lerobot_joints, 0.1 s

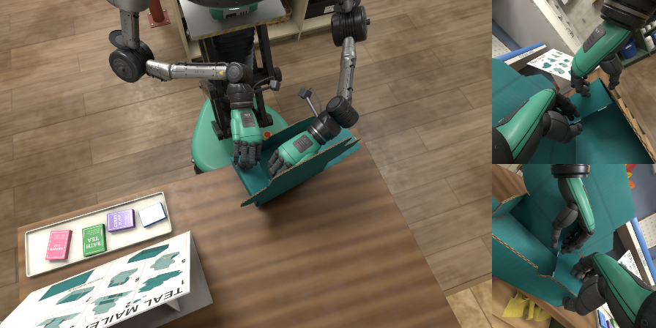R joints 6 24 -48 125 -34 -82 44, 407 -96 871, 31 -30 -90, 95 7 30, 45, tips 14 16 125, 21 76 126, 4 75 124, -13 72 121, -28 72 109. L joints 25 20 -34 96 67 -58 -46, 466 -26 873, 11 -34 -94, -28 89 -35, 12, tips 15 -33 124, 21 -60 126, 4 -61 125, -13 -61 121, -27 -63 109. Torso joints 305. Base. Camera 700 -198 1598, -35 12 -93, 32 95 1
{"right_j1.pos": 6.1, "right_j2.pos": 24.4, "right_j3.pos": -48.0, "right_j4.pos": 124.6, "right_j5.pos": -33.8, "right_j6.pos": -82.3, "right_j7.pos": 43.5, "right_grip.pos": 46, "right_thumb_x.pos": 14.3, "right_thumb_y.pos": 15.9, "right_thumb_z.pos": 124.7, "right_index_x.pos": 21.0, "right_index_y.pos": 75.6, "right_index_z.pos": 125.7, "right_middle_x.pos": 3.9, "right_middle_y.pos": 75.4, "right_middle_z.pos": 124.4, "right_ring_x.pos": -13.2, "right_ring_y.pos": 71.6, "right_ring_z.pos": 121.2, "right_little_x.pos": -27.8, "right_little_y.pos": 72.1, "right_little_z.pos": 108.9, "left_j1.pos": 25.2, "left_j2.pos": 20.5, "left_j3.pos": -33.5, "left_j4.pos": 95.6, "left_j5.pos": 67.2, "left_j6.pos": -57.5, "left_j7.pos": -45.7, "left_grip.pos": 12, "left_thumb_x.pos": 15.0, "left_thumb_y.pos": -33.5, "left_thumb_z.pos": 124.5, "left_index_x.pos": 20.6, "left_index_y.pos": -59.9, "left_index_z.pos": 125.8, "left_middle_x.pos": 4.2, "left_middle_y.pos": -60.5, "left_middle_z.pos": 125.1, "left_ring_x.pos": -12.9, "left_ring_y.pos": -60.8, "left_ring_z.pos": 121.4, "left_little_x.pos": -27.1, "left_little_y.pos": -63.1, "left_little_z.pos": 109.3, "t1.pos": 304.7, "forward.pos": 0.0, "left.pos": 0.0, "turn_left.pos": 0.0}

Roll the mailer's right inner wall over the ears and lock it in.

{"right_j1.pos": 5.9, "right_j2.pos": 24.5, "right_j3.pos": -47.4, "right_j4.pos": 123.6, "right_j5.pos": -32.2, "right_j6.pos": -81.8, "right_j7.pos": 43.8, "right_grip.pos": 45, "right_thumb_x.pos": 15.5, "right_thumb_y.pos": 17.8, "right_thumb_z.pos": 124.6, "right_index_x.pos": 21.1, "right_index_y.pos": 75.8, "right_index_z.pos": 125.9, "right_middle_x.pos": 4.1, "right_middle_y.pos": 75.1, "right_middle_z.pos": 125.5, "right_ring_x.pos": -12.6, "right_ring_y.pos": 69.9, "right_ring_z.pos": 121.5, "right_little_x.pos": -27.9, "right_little_y.pos": 71.9, "right_little_z.pos": 108.9, "left_j1.pos": 24.5, "left_j2.pos": 17.8, "left_j3.pos": -33.6, "left_j4.pos": 91.1, "left_j5.pos": 70.1, "left_j6.pos": -54.1, "left_j7.pos": -51.5, "left_grip.pos": 13, "left_thumb_x.pos": 15.0, "left_thumb_y.pos": -33.1, "left_thumb_z.pos": 124.8, "left_index_x.pos": 20.5, "left_index_y.pos": -60.1, "left_index_z.pos": 125.8, "left_middle_x.pos": 4.3, "left_middle_y.pos": -60.4, "left_middle_z.pos": 125.7, "left_ring_x.pos": -12.9, "left_ring_y.pos": -60.8, "left_ring_z.pos": 121.5, "left_little_x.pos": -27.7, "left_little_y.pos": -62.7, "left_little_z.pos": 109.4, "t1.pos": 304.3, "forward.pos": 0.0, "left.pos": 0.0, "turn_left.pos": 0.0}
